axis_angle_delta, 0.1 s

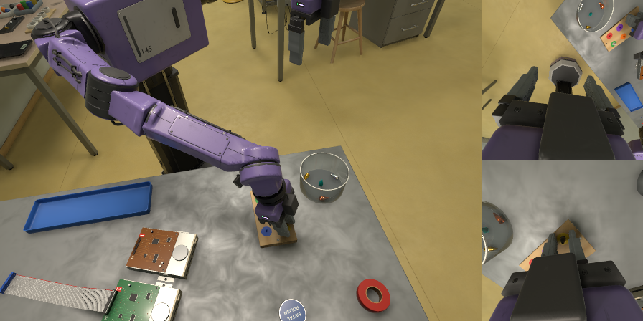R 716 -121 33, 26 10 -96, 36 -93 0, 26. L 562 137 317, 0 0 -100, 0 -100 0, 94. Camera 899 -361 643, -51 39 -76, 69 72 -10

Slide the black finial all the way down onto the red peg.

right position: 0.0 0.0 0.0; gripper: 0.0
left position: 0.0 0.0 0.0
